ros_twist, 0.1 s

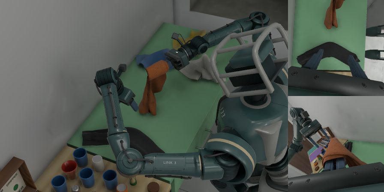R 453 -92 1009, 52 84 -16, 77 -55 -33, 4. L 480 112 995, -6 -38 -92, -99 16 0, 70. Base. Camera -221 1115 2174, 38 -62 -68, -89 -46 -8

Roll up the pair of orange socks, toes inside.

right_twist: {linear: {x: 0.004, y: 0.002, z: 0.001}, angular: {x: -0.14, y: -0.31, z: 0.09}}
right_gripper: {position: 0.000}
left_twist: {linear: {x: -0.001, y: -0.001, z: 0.000}, angular: {x: 0.09, y: -0.15, z: -0.19}}
left_gripper: {position: 0.070}
cmd_vel: {linear: {x: 0.000, y: 0.000}, angular: {z: 0.00}}
